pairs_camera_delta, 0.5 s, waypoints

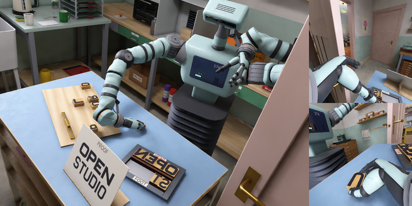R -74 103 1199, 32 12 94, 85 39 -34, 30, tips 13 10 105, 12 67 105, 5 37 56. L 246 -93 864, -79 60 13, -23 -48 85, 81, tips 13 10 103, 18 -89 104, 3 -89 105. Base. Camera 771, 15 -82 -55

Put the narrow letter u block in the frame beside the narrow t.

R: position x=+7 y=-25 z=-27 rotation rx=-0.3 ry=+2.1 rz=+1.4 grip=-15 thumb thumb_x=+1 thumb_y=+15 thumb_z=-2 index index_x=+1 index_y=-15 index_z=-2 middle middle_x=+0 middle_y=+0 middle_z=-2 | L: position x=+0 y=+0 z=+0 rotation rx=+0.0 ry=+0.0 rz=+0.0 | base forward=+0 left=+0 turn_left=+0.0
